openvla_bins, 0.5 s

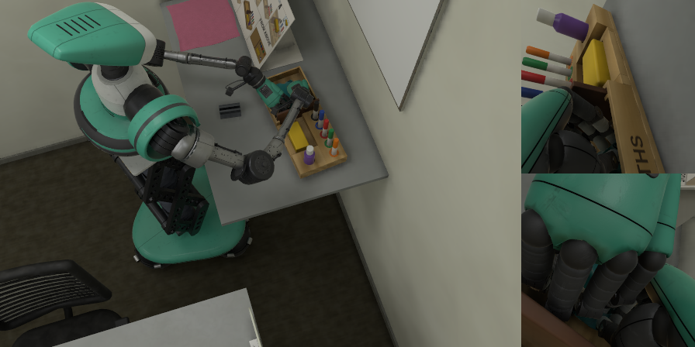R 147 -273 2005, 31 32 90, -36 -84 42, 0, tips 17 45 121, 21 61 125, 5 49 121, -13 59 123, -29 63 110. L 72 -248 1997, 47 22 85, -49 -74 46, 4, tips 13 -39 123, 21 -57 126, 4 -59 125, -13 -59 122, -29 -62 110. Base. Camera 1761, -4 -40 -92

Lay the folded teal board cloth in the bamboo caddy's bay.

128 129 128 128 128 128 56 128 127 128 128 130 128 128 130 128 129 128 127 129 128 127 128 128 128 128 128 128 63 129 132 128 128 127 127 128 126 128 128 126 128 128 129 128 128 128 128
